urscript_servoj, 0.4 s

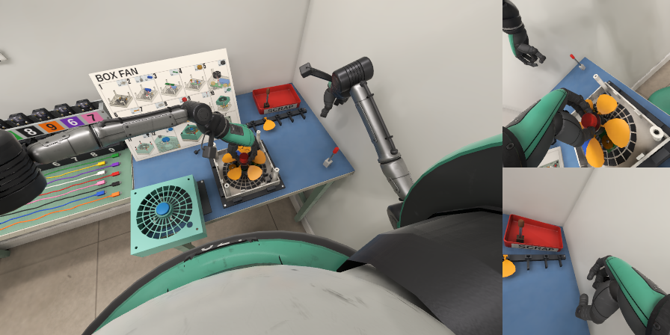R joints 9 28 1 108 5 -86 41, 483 -381 967, 1 0 -100, 79 -61 1, 18, tips 17 24 106, 17 70 108, 6 44 74, -10 40 66, -21 39 59. L joints 70 19 -98 81 98 -42 -43, 412 -85 899, 0 0 -100, 8 100 0, 23, tips 14 -28 124, 24 -66 126, 5 -66 125, -10 -40 61, -21 -39 56. Torso joints 380. Base. Head -15 59. Camera 74 -17 1422, 48 -13 -86, -26 -97 1
servoj([0.1486, 0.4942, 0.0145, 1.8843, 0.0855, -1.4928, 0.7232]) # right
rq_move(208) # right
set_thumb([0.017, 0.024, 0.106]) # right
set_index([0.017, 0.070, 0.108]) # right
set_middle([0.006, 0.044, 0.074]) # right
set_ring([-0.010, 0.040, 0.066]) # right
set_little([-0.021, 0.039, 0.059]) # right
servoj([1.2246, 0.3336, -1.7053, 1.4072, 1.7046, -0.7403, -0.7586]) # left
rq_move(195) # left
set_thumb([0.014, -0.028, 0.124]) # left
set_index([0.024, -0.066, 0.126]) # left
set_middle([0.005, -0.066, 0.125]) # left
set_ring([-0.010, -0.040, 0.061]) # left
set_little([-0.021, -0.039, 0.056]) # left
set_torso([0.380])
set_base([0.000, 0.000, 0.0000])
set_head([-0.2622, 1.0249])

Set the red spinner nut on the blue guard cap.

servoj([0.1466, 0.4944, 0.0150, 1.8882, 0.0847, -1.4945, 0.7238]) # right
rq_move(207) # right
set_thumb([0.017, 0.024, 0.107]) # right
set_index([0.017, 0.069, 0.108]) # right
servoj([1.1747, 0.4188, -1.7084, 1.6575, 0.9305, -0.6907, 0.3772]) # left
rq_move(234) # left
set_thumb([0.019, -0.054, 0.114]) # left
set_index([0.021, -0.050, 0.121]) # left
set_middle([0.005, -0.052, 0.119]) # left
set_ring([-0.010, -0.041, 0.057]) # left
set_little([-0.021, -0.039, 0.053]) # left
set_base([0.000, 0.000, 0.0006])
